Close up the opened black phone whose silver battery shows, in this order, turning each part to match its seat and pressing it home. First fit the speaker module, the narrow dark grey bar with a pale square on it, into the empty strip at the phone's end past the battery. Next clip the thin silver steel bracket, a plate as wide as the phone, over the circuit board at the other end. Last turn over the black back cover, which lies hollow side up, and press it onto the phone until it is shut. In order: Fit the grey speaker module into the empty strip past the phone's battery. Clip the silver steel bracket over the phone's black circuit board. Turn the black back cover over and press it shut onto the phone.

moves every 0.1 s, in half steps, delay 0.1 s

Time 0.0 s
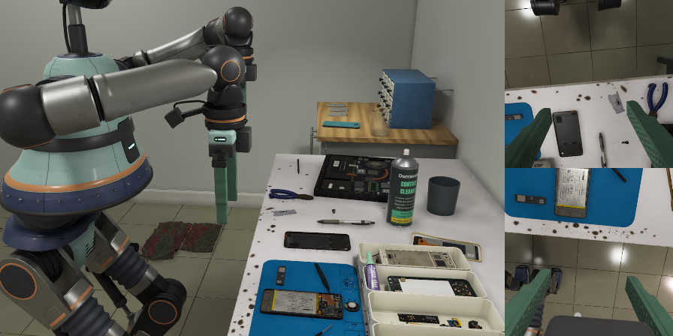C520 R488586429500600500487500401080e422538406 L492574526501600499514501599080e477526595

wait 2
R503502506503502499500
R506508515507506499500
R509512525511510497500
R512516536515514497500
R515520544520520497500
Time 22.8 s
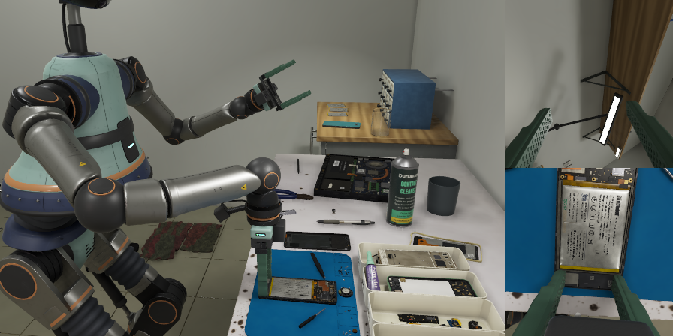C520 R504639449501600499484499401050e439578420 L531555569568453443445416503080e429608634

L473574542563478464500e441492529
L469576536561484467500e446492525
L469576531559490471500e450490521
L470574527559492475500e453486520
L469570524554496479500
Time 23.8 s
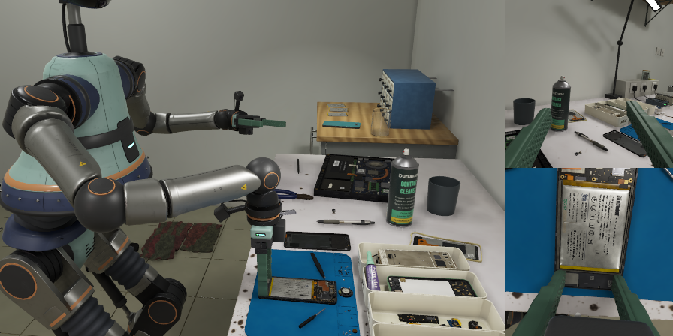C520 R504639449501600499484499401050e439578420 L514592586563491423422488438080e405601644

L487530511521504495500
L489522508515504497500e492498502
L495514504
L500506500503500499500
hold
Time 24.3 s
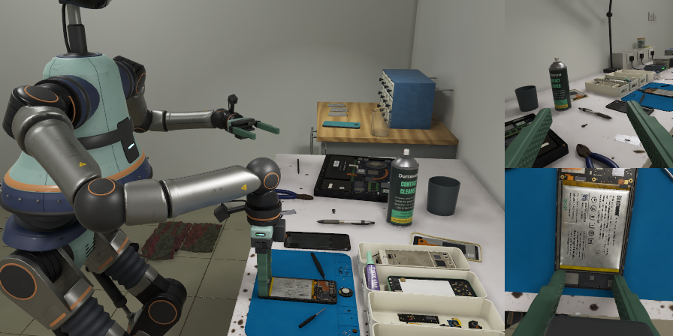C520 R504639449501600499484499401050e439579420 L510598588560499420420500440080e403600645

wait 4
L504502497
hold
hold
hold
R495516502504500502494
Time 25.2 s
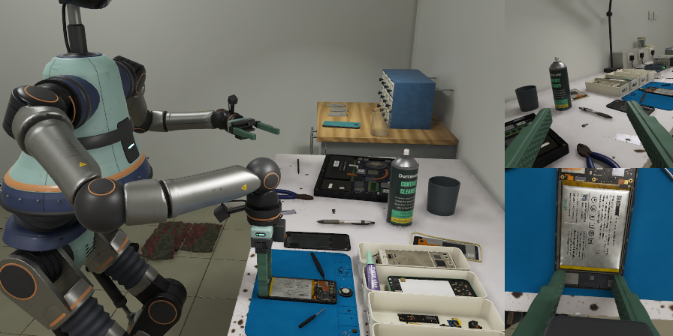C520 R504639449501600499484499401050e439579420 L510598588560500420420500440080e403601645

R496502500 L504500497
R497480505
R501458512502498501500 L500500500
R506450526500498500500
R509462546500496500500
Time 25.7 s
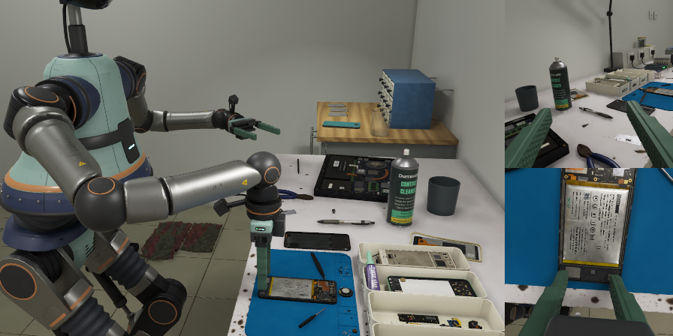C520 R504633451500600500485500401044e440576421 L511598588560500420420500440080e403600645

R512482570500492500500
R513494589500490500500
R514502596500490500500
R515502599500490500500
R515502599500490500500e542500561
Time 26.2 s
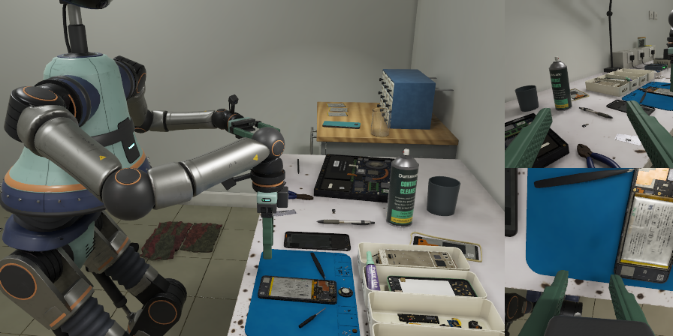C520 R507629473500600500493500400044e451578433 L511598588560500420420500440080e403600645

R515502599500490500500e540496565
R515502599500490500500e536496567
R515502599501490498500
R516502597501490498500
R515502599500490500500
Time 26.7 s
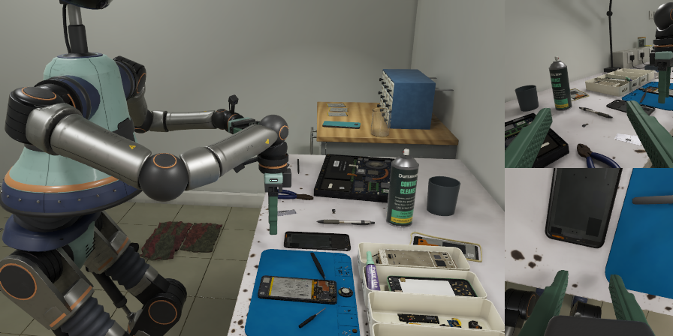C520 R511630500500600500502500400044e461577453 L511598588560500420420500440080e403601645

R515502599500490500500
R515502599501490498500
R514504596501490498500
R514506592500490500500
R512508579500492500500
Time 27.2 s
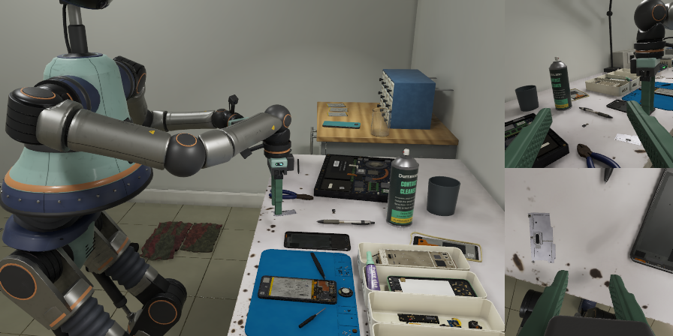C520 R515631527500600500512500401044e464573480 L511598588560500420420500440080e403601645

R510514562501494498500
R508516536
R505514516
R503508504
hold
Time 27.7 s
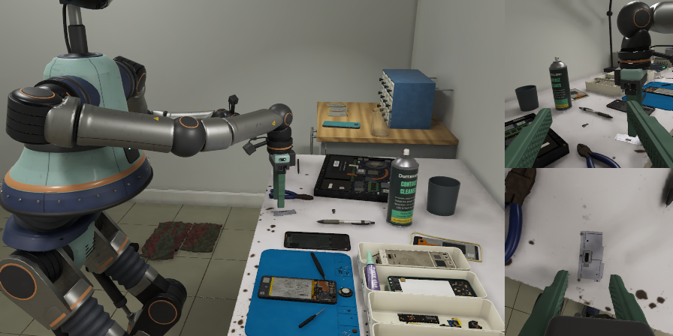C520 R517634538500600500515500401044e462571492 L511598588560500420420500440080e403601645

R500502500
hold
R500504500
R502514496
R503528495
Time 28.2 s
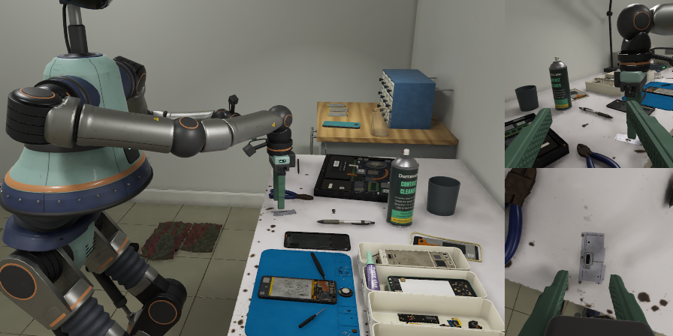C520 R517636538500600500515500401044e462572492 L511598588560500420420500440080e403601645

R503532495
R503526499
R502518501
R500510500
hold
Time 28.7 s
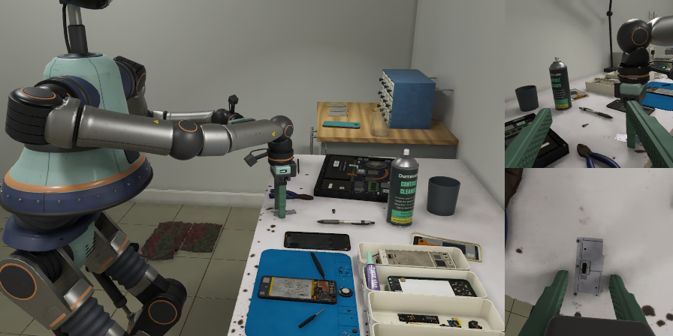C520 R517641537500600500515500401044e461574494 L511598588560500420420500440080e403601645

hold
R500506500501500503491
hold
hold
hold
R499506506503494499500
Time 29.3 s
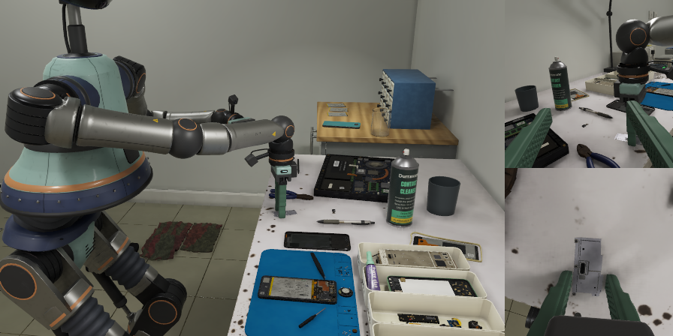C520 R517641537499600499515499401035e461573495 L511598588560500420420500440080e403601645

R499506506503486499500
R499506506503478499500
R502506505503470499500
R503506504503464499500
R500506500502462501500
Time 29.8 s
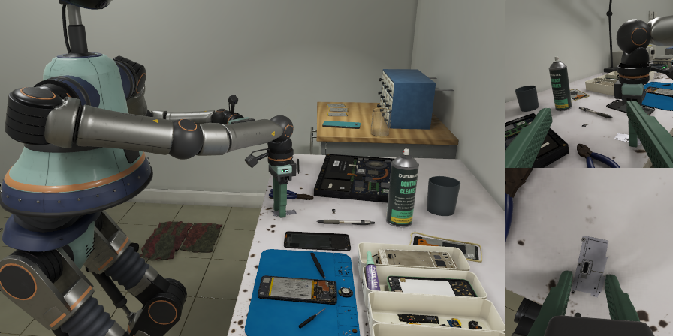C520 R517641537500600499533499406035e461573495 L511598588560500420420500440080e403601645

R500508500502462501500
R500508500502462501500
R498508499502462501500
R498508499500462500500
R498508499500464500500e502496496
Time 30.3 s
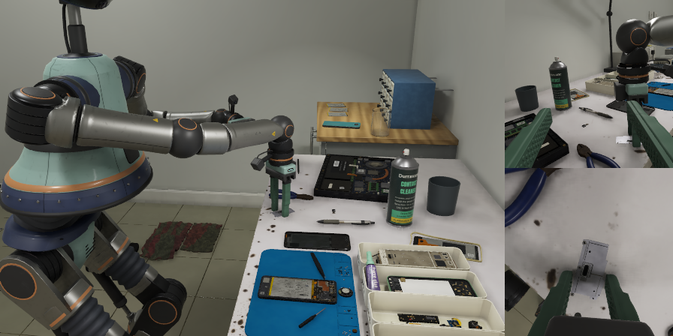C520 R517641537500600500564500423035e461573495 L511598588560500420420500440080e403601645

R497508501502464501500
R496506498502462501500
R494508499502462501500
R494508499500462500500
R493508501500464500500
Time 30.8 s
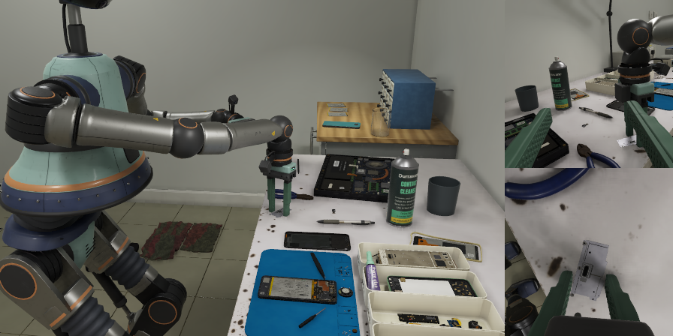C520 R517641538500600500586500449035e462573493 L511598588560500420420500440080e403600645

R491508500501464503497
R492508498499462502490
R491508500500462500500
R491508500500462500509
R492508498502466501500
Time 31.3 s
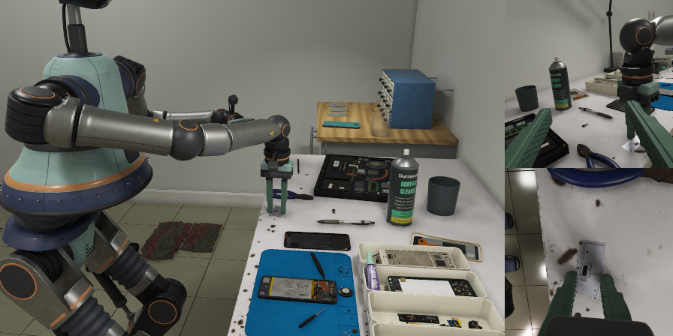C520 R515641538500600500598500481025e462574491 L511598588560500420420500440080e403600645

R492508498499474502500
R494508499499484502500
hold
hold
R497504501500498500506
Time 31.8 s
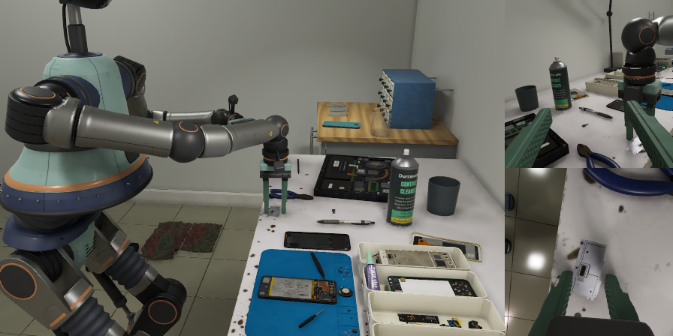C520 R514641538500600500600500498034e462574490 L511598588560500420420500440080e403600645

R500500504500500500500
R502494505500506500500
R502490505502514496500
R503490504505524496500
R504496500506532494500
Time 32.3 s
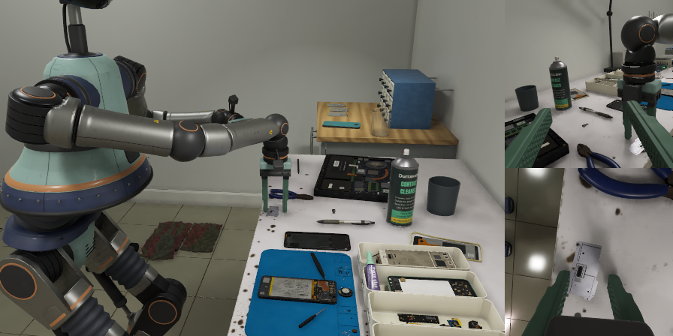C520 R514640539501600501600499491040e462574489 L511598588560500420420500440080e403600645

R504498500506534494500
R504498502506534494500e502504479
R505498503506534494500
R506498501507534492500
R504500500508534493500
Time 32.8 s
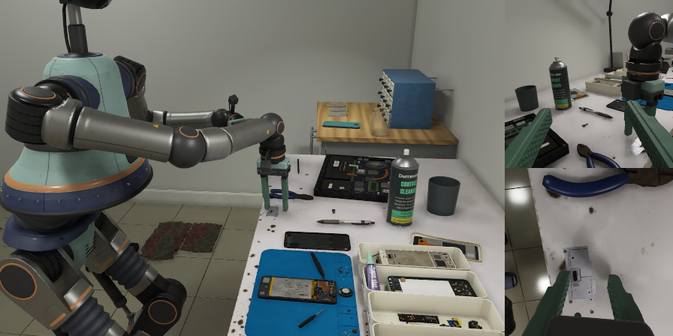C520 R516639540508600505591494460040e463576484 L511598588560500420420500440080e403600645

R504500500507534495500
R504500502506534494500
R504500502506536494500
R504498500506534494500
R507498499506534494500
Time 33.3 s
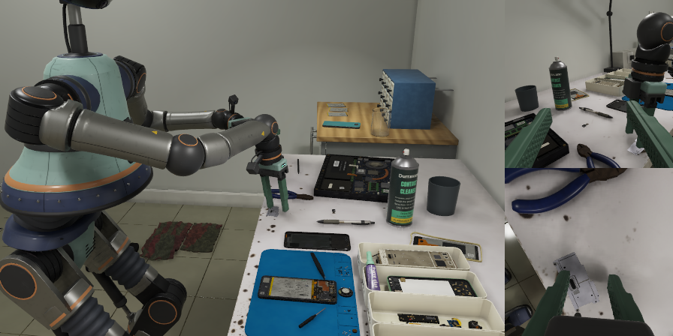C520 R517639540517598506573492432040e463578480 L511598588560500420420500440080e403600645

R506498501506534494500
R504500500506534494500e499502493
R504500500506534494500
R504498500507534492500
R504498500507536492500
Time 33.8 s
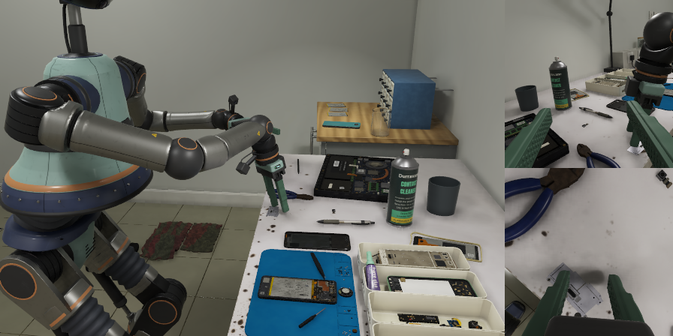C520 R518638540525597505547492412040e462580479 L511598588560500420420500440080e403601645

R505498498506536494500
R504498500506534494500
R504500500506534494500
R503500499506534494500
R503500499506534494500
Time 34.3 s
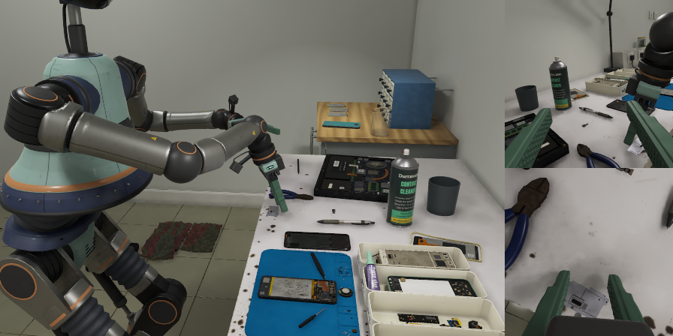C520 R520638540532595500515495401040e461582480 L511598588560500420420500440080e403601645

R504500500506532494500
R505502498506528494500
R504510497503518495500
R500516500501508498500
R500514500
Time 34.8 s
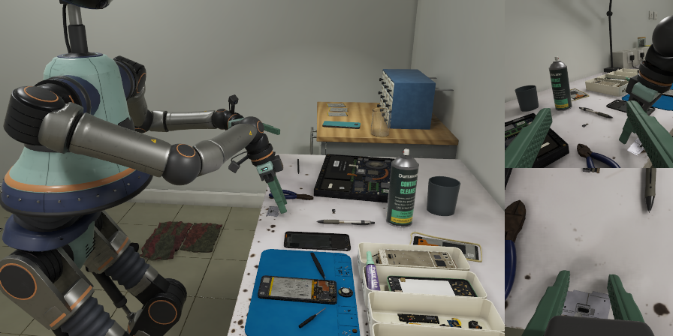C520 R521639539537593496491499400040e460584482 L511598588560500420420500440080e403601645

R500510500
hold
hold
R497506501
R496508500
R493510501499500502500
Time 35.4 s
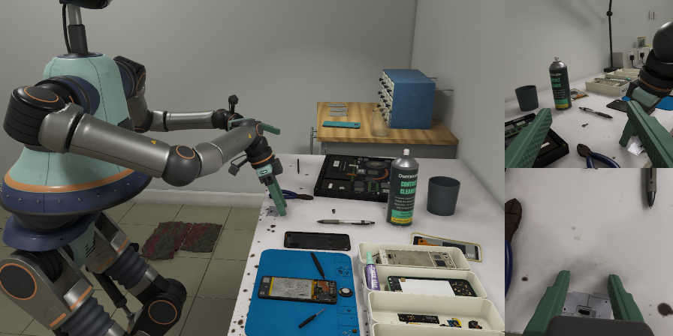C520 R520640539538593495490499400040e460584482 L511598588560500420420500440080e403601645

R489512503e500498500
R485512503
R480512503501498503500
R477512506502496505500
R474512506502494505500
